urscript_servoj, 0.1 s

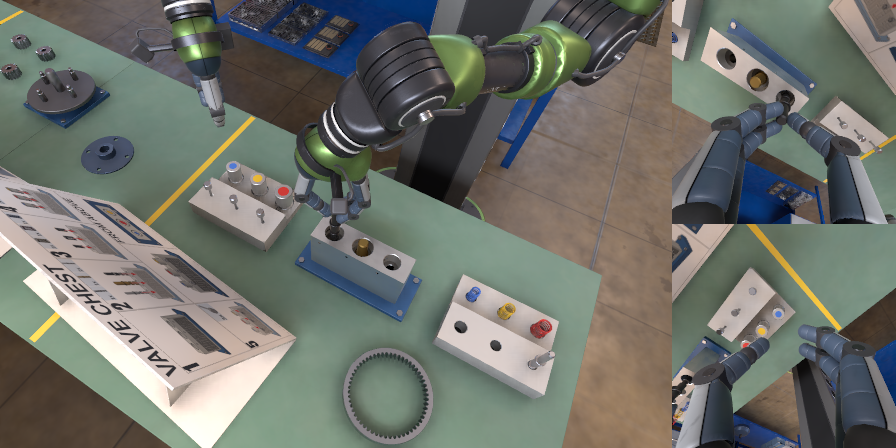R joints 18 3 113 35 -98 122, 484 -290 1034, -2 -3 -100, -64 -77 3, 32, tips 0 -25 145, 12 24 147, -12 24 147. L joints -26 16 92 21 -78 147, 538 -38 1010, -4 4 -100, 50 -86 -6, 4, tips 0 12 145, 12 -9 147, -12 -9 147. Torso joints 775. Base. Camera 832 112 1490, -48 -24 -84, -50 87 4
servoj([0.3133, 0.0455, 1.9798, 0.6167, -1.7100, 2.1371]) # right
rq_move(191) # right
set_thumb([0.000, -0.025, 0.145]) # right
set_index([0.012, 0.024, 0.147]) # right
set_middle([-0.012, 0.024, 0.147]) # right
servoj([-0.4465, 0.2787, 1.6085, 0.3651, -1.3544, 2.5664]) # left
rq_move(247) # left
set_thumb([0.000, 0.012, 0.145]) # left
set_index([0.012, -0.009, 0.147]) # left
set_middle([-0.012, -0.009, 0.147]) # left
set_torso([0.775])
set_base([0.000, 0.000, 0.0000])

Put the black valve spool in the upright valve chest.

rq_move(190) # right
servoj([-0.4464, 0.2761, 1.6009, 0.3658, -1.3429, 2.5625]) # left
rq_move(254) # left
set_thumb([0.000, 0.010, 0.145]) # left
set_index([0.012, -0.008, 0.146]) # left
set_middle([-0.012, -0.007, 0.146]) # left
set_base([0.000, 0.000, 0.0002])
